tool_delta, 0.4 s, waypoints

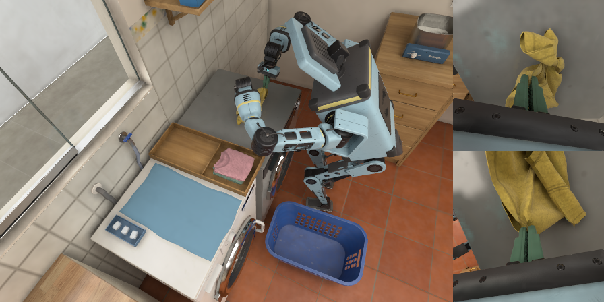R 118 1070 1183, -17 97 -17, -86 -6 50, 3. L 15 1069 1022, 8 97 23, -80 -7 59, 3. Base. Camera 2023, -8 82 57, 100 10 0

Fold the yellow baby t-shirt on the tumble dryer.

R518526463495507492498 L500509456489497489497 B500500500
